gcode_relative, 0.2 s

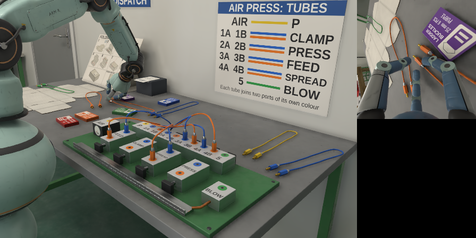R 602 251 20, 11 71 -69, -11 -68 -72, 27, tips 0 -22 147, 19 11 147, -19 11 147. Base. Camera -382 -778 406, 78 52 -34, 55 -83 0

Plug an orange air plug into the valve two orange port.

G91 G1 X0.4 Y3.4 Z-10.8 A-0.2 B0.0 C1.2 S27.1
